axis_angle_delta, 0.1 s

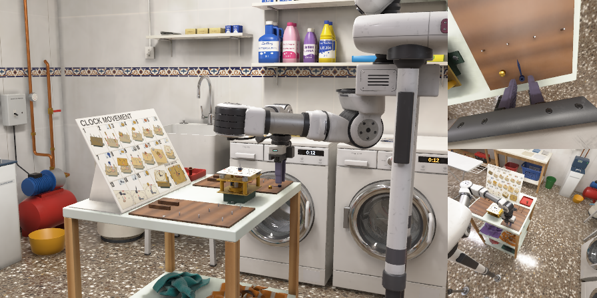R 518 -187 28, 0 0 -100, -4 -100 0, 24. Base. Camera 53 1456 403, 37 -91 -16, -93 -38 0

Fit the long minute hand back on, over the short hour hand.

position: 0.0 0.0 -0.4
base: 0.0 0.0 0.0
